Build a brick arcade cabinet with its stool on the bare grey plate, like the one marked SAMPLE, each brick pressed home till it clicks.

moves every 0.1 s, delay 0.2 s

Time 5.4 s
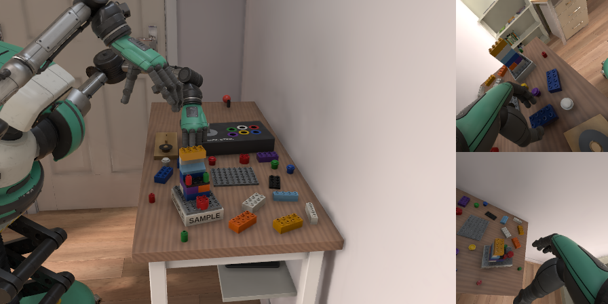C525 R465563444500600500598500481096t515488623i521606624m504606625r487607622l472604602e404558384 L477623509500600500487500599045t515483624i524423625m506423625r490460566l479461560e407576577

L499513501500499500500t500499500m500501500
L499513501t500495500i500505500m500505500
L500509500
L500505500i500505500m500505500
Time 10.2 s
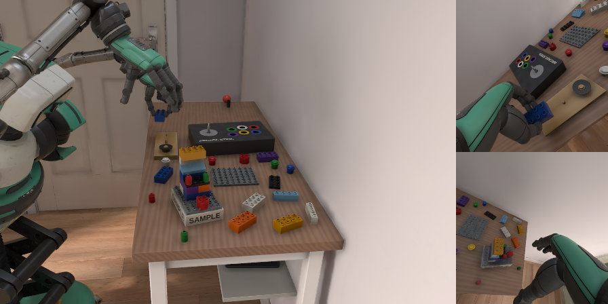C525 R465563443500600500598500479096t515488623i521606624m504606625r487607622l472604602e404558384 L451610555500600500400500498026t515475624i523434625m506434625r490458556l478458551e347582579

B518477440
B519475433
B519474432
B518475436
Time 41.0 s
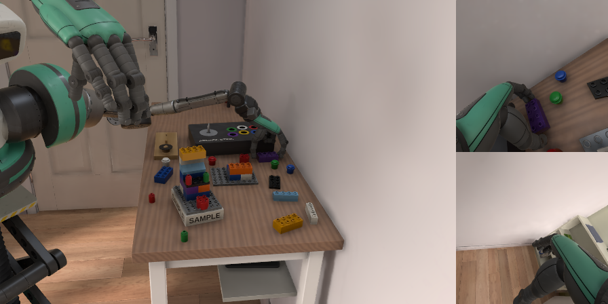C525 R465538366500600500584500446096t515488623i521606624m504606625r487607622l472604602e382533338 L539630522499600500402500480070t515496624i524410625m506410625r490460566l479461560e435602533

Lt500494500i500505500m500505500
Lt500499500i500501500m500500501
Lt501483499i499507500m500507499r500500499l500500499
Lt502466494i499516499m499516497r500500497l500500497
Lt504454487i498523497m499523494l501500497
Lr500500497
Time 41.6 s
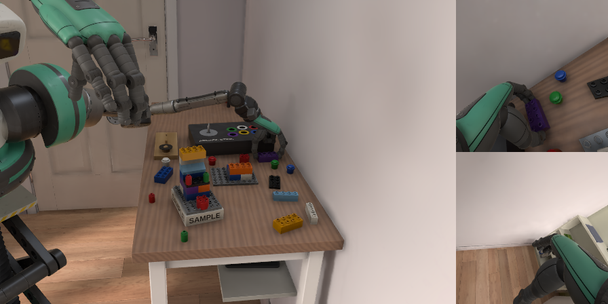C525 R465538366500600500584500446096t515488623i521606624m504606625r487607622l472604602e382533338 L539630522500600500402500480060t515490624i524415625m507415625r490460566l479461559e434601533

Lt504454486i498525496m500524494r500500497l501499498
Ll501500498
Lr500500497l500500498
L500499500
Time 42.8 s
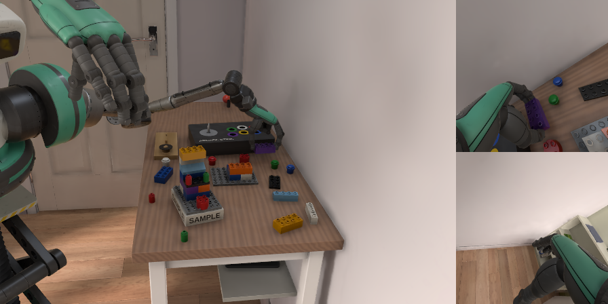C525 R465538366500600500584500446096t515488623i521606624m504606625r487607622l472604602e382532338 L534619517500600500402500481057t515488625i524416626m507415625r490459557l478459552e434601533

L470489470
L475496475499502501500
L481504482499502501500e493505501
L487510487
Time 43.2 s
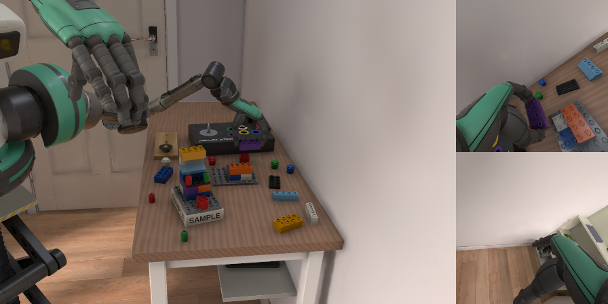C525 R465538366500600500584500446096t515488623i521606624m504606625r487607622l472604602e382533338 L521611504501600501401501484057t515488625i524416626m507415625r490458556l478458551e430606533

L493513493
L497512497
L499507499
hold
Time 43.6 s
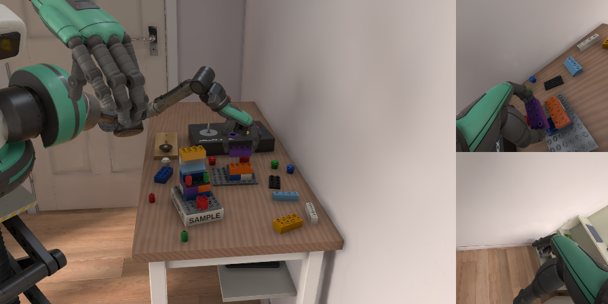C525 R465538366500600500584500446096t515488623i521606624m504606625r487607622l472604602e382533338 L515615498501600500401501486057t515488625i524416626m507415625r490458556l478458551e427608533

hold
L499503499500501501500
L499507499
L500510499
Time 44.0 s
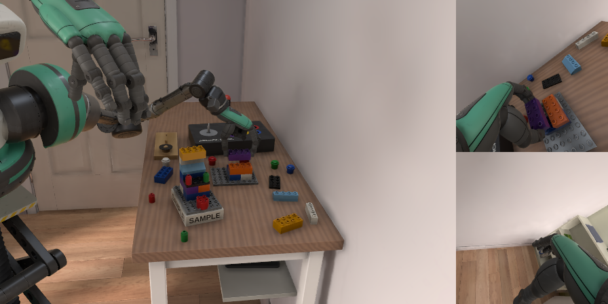C525 R465538366500600500584500446096t515488623i521606624m504606625r487607622l472604602e382533338 L515617498500600500401500486057t515488625i524416626m507415625r490458556l478458551e426609533

L500510499
L500508499
L500505499
L500503500
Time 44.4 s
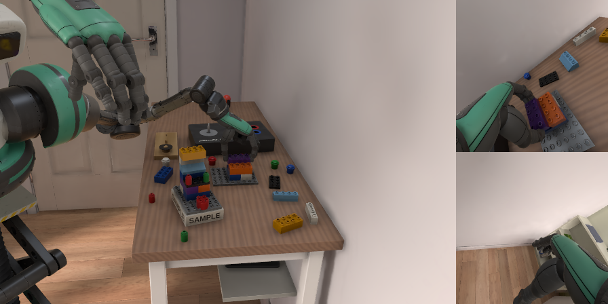C525 R465538366500600500584500446096t515488623i521606624m504606625r487607622l472604602e382533338 L514621497499600500401499487057t515488625i524416626m507415625r490458556l478458551e425610533

L499504500
L499505500
L500506500
L500509500
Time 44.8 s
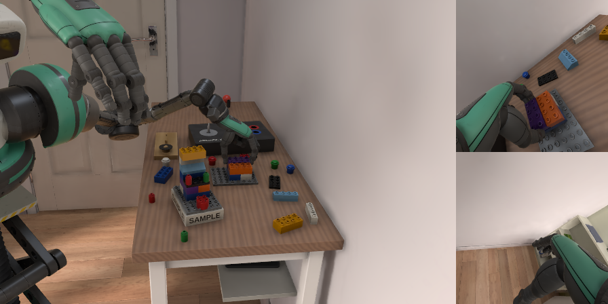C525 R465538366500600500584500446096t515488623i521606624m504606625r487607622l472604602e382533338 L514622497500600500401500487057t515488624i524416625m507415625r490458556l478458551e424611533

L500512500
L500515500
L500517500
hold
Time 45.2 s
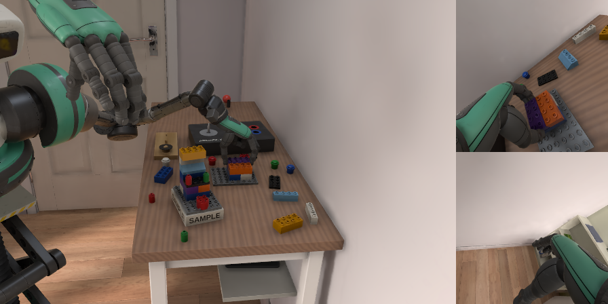C525 R464538366500600500584500446096t515488623i521606624m504606625r487607622l472604602e382533338 L514623497501600500401501487057t515487624i524416625m507415625r490458556l478458551e424612533

hold
hold
L500510500t503464491i499519498m499518496r500499500
L500505500t501487499i500506500m500506499
L500502500t500501500i500499500m501500500r500501500
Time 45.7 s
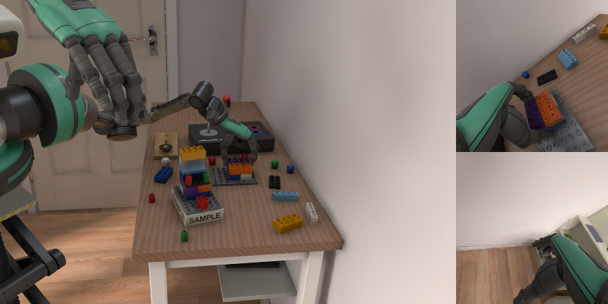C525 R464538366500600500584500446096t515488623i521606624m504606625r487607622l472604602e382533338 L514624497501600500401501486057t515487624i524416625m507415625r490458556l478458551e424612533

L500500500t500501500i500499500m500499500r500501500
L500499500t500501500i500498500m500498500
L500497500t500501500i500498500m500498500
L499491500t500505499i500495500m500495500r500500501l500501501
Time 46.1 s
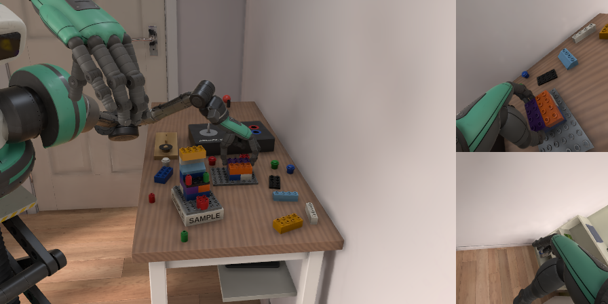C525 R465538366500600500584500446096t515488623i521606624m504606625r487607622l472604602e382533338 L515623497499600500401499487062t515491624i524414625m507414625r490458556l478458551e424612533

L500485500t500510499i500491500m500492500r500502503
L500483500t500507500i500494500m500495500r500501506l501502505
L500485500i500499500m500499500r500501504l501501504
L500491500t501499501i500503500m500502500r500500503
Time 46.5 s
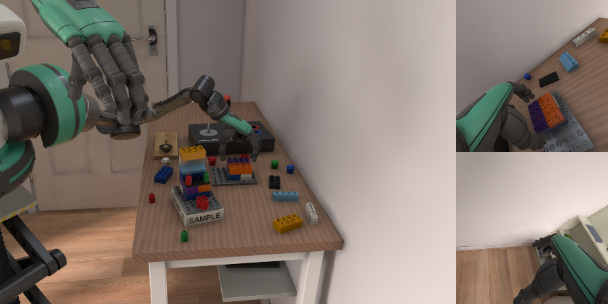C525 R465538366500600500584500446096t515488623i521606624m504606625r487607622l472604602e382533338 L515619497500600500401500487076t514498624i524406626m507407625r490460558l478460552e426611533

Li500503500m500503500r500500502l500500502
Lr500500502
Lr500500502l500500502
Lr500500502
Lt500501500i499498500m499505499
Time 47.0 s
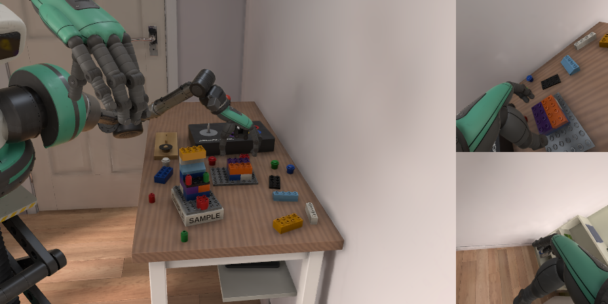C525 R465538366500600500584500446096t515488623i521606624m504606625r487607622l472604602e382533338 L515616497500600500401499487074t515498625i524408625m507409625r490460563l478461557e427609533

Lt500506500i497493500m498526490l501500501
Lt500511499i494489499m499540473
Lt500512498i493489498m500536458r500500501
Lm503519466l500500501
Lm501505480
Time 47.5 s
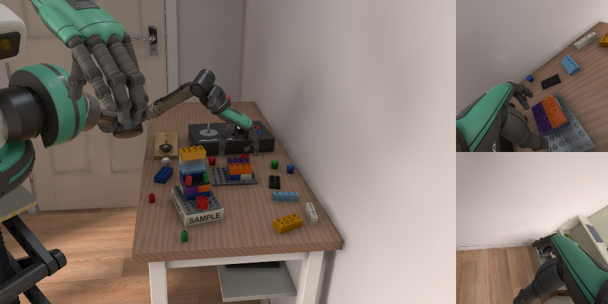C525 R465538366500600500584500446096t515488623i521606624m504606625r487607622l472604602e382533338 L515616497499600500401499487070t515504624i520401625m503437612r490460565l479461559e427609533

Lm500501491
Lt500501500
Lm500501498
hold
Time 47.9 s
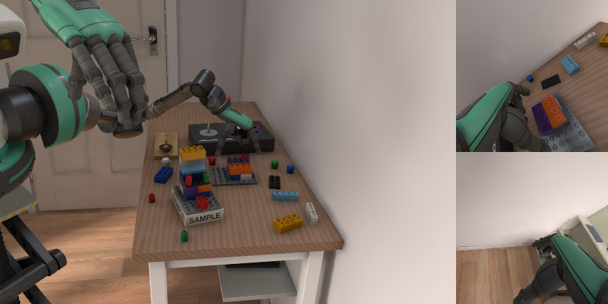C525 R465538366500600500584500446096t515488623i521606624m504606625r487607622l472604602e382533338 L515616497499600500401499487072t515512623i516394624m506456576r490460566l479461559e427609533

Lt500491502i500509502
L500498500t500485502i500515502
L502496499t500485500i499516497
L505495498t500489495i500512492
L509497497t500490488i500511484
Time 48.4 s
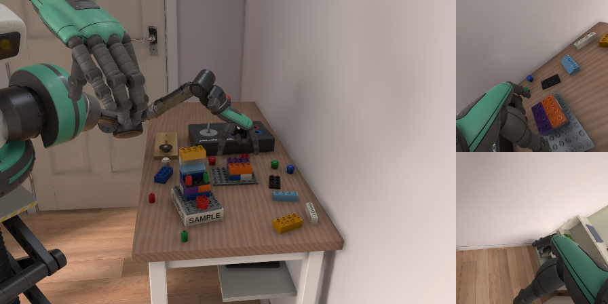C525 R465538366500600500584500446096t515488623i521606624m504606625r487607622l472604602e382533338 L515616497499600500401499487059t515504625i516403626m506456574r490460566l479461559e427609533

L514499495500502500500t501489484i501510486
L518501494500504500500t501491487i501504492e510485502
L522502492500506500500t500495493i501503497
L523504491500507499500t500497498i500503500
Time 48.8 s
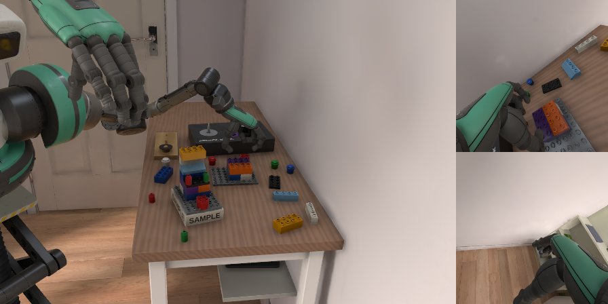C525 R465538366500600500584500446096t515488623i521606624m504606625r487607622l472604602e382533338 L519615496499600500401499488033t516488613i516422610m506456574r490460566l479461559e431606533

L523505491500507499500t500498499i500501499
L522505492499507499500t500494499i500505499m500500498r500500498l500500499
L521506493499506499500t500499500i500502500m500500499r500499500l501500500
L520508493500506499500t500496499i500505499m500500498r500500498l501500499
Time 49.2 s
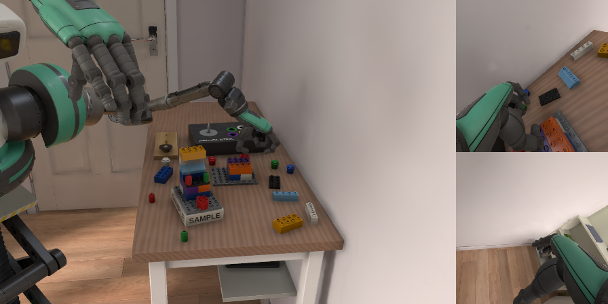C525 R465538366500600500584500446096t515488623i521606624m504606625r487607622l472604602e382533338 L528617492499600500400499497026t516482606i516425608m506456574r490460566l479461559e436598533

L517509494500505499500t500502501i500498501m500500501r500500501l500500501
L514510495500505499500
L510512496500504499500
L508513497500503499500t500501500
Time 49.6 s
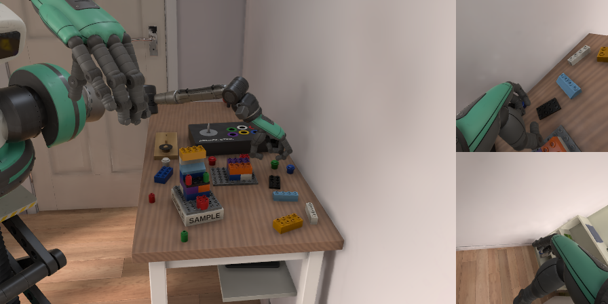C525 R465538366500600500584500446096t515488623i521606624m504606625r487607622l472604602e382532338 L537620489499600500400499506020t516478606i517429607m506456573r490460565l479461559e441591533

L505513498
L503511499
L501509500
L500505500
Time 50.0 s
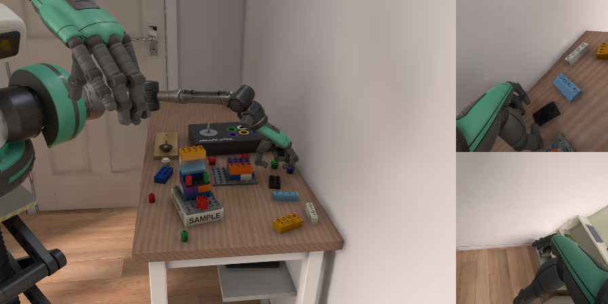C525 R465538366500600500584500446096t515488623i521606624m504606625r487607622l472604602e382533338 L540626488500600500401500511024t516481607i517426608m506456574r490460566l478461560e443588532

hold
L500500500500501500500
L500500500
hold
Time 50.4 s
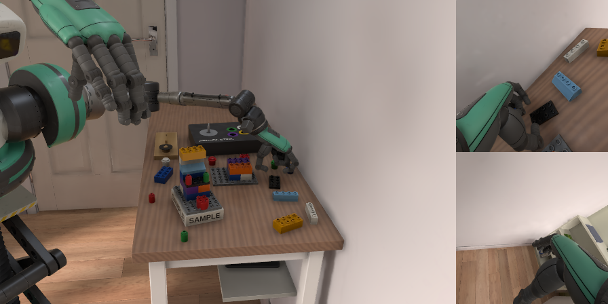C525 R465538366500600500584500446096t515488623i521606624m504606625r487607622l472604602e382533338 L541628488500600500401500511024t516481607i517426608m506456574r490460566l478461560e442588532

L499501500
L499504499499499500500
L499509499
L500514499
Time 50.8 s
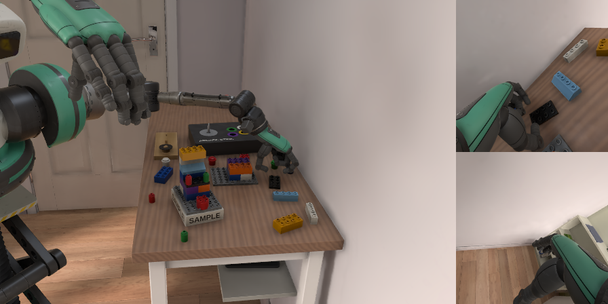C525 R465538366500600500584500446096t515488623i521606624m504606625r487607622l472604602e382533338 L541629488500600500401500512024t516481607i517426608m506456574r490460566l478461560e442588532

L500516500e499499501
L500512500
L500507500t500497500i500504500
Lt501496500i500505500
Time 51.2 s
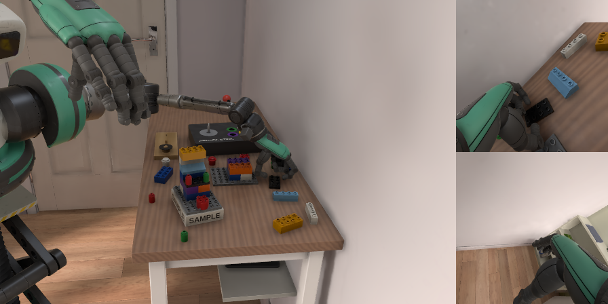C525 R465538366500600500584500446096t515488623i521606624m504606625r487607622l472604602e382533338 L541634487500600499401500511024t516481607i517426608m506456574r490460566l478461560e442589532

L499503500i500505500
L500502500t501497500i501505500
Li501505500
Lt500502500i500503500
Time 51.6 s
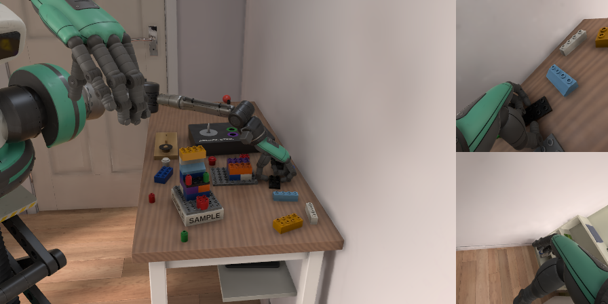C525 R465538366500600500584500446096t515488623i521606624m504606625r487607622l472604602e382533338 L541636487500600499401500511018t516477607i517431608m506456574r490460566l478461560e442588532

Lt500498498i500504498m500500499r500500499l501500499
Lt500492497i501507496m500500497r500500497l501500497
Lt501488496i502510495m500500497
Lt501490497m500500497r500500497l501500497
Lt501489496i502512495m500500497r500500497
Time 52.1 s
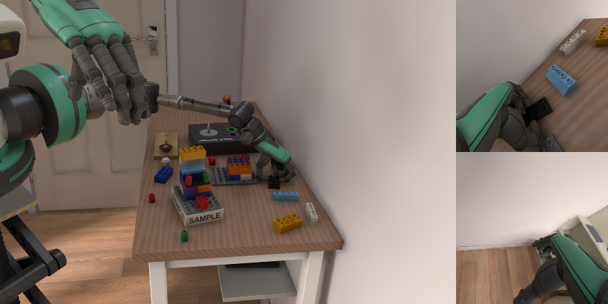C525 R465538366500600500584500446096t515488623i521606624m504606625r487607622l472604602e382533338 L541636487500600499401500511016t517476606i517433607m506456573r490460565l479461559e442589532

Lm500500497r500500497l500500498
Lm500500497r500500497l500500498
L500499500
L500493500m500500497r500499497l500499498
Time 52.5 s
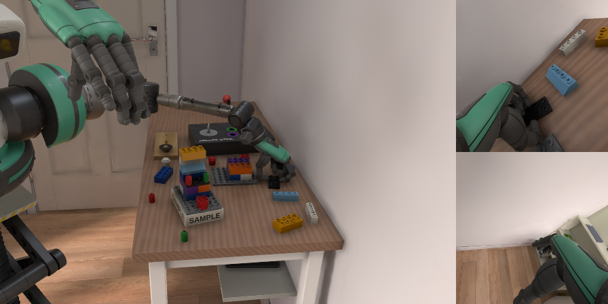C525 R465538366500600500584500446096t515488623i521606624m504606625r487607622l472604602e382533338 L541636487500600499401500511015t517475606i517433608m506456568r490460561l479461555e442589532

L499485500
L496474501500499500500m500500497l500499498
L492469502500497500500
L487470503500496500500m500499498r500499499l500499499
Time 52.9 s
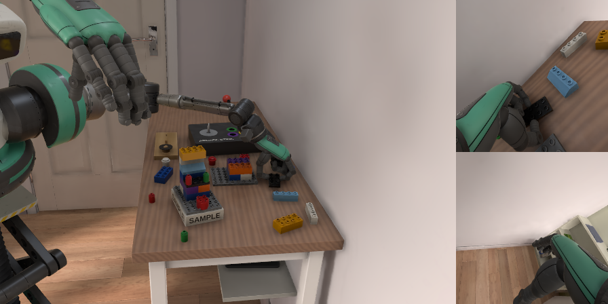C525 R465538366500600500584500446096t515488623i521606624m504606625r487607622l472604602e382533338 L541633487500600499401500511015t517475607i517433608m506456565r490459558l479460553e442589532

L482476504500496500500
L477482505501495500500
L472488507501494500500r499499499
L464494509500492501500
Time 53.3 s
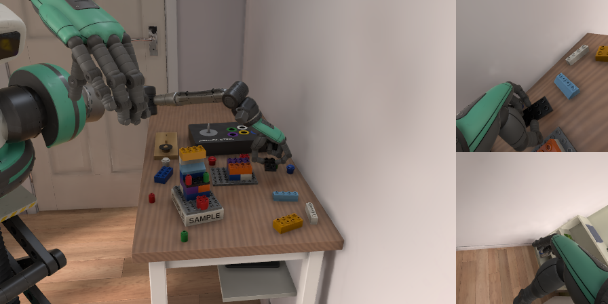C525 R465538366500600500584500446096t515488623i521606624m504606625r487607622l472604602e382533338 L535621489500600499400501506016t517475607i517433608m506455563r490458557l478459551e440593533

L460498510500491501500
L461501510500491501500
L467504508500492501500
L478507505e483510501
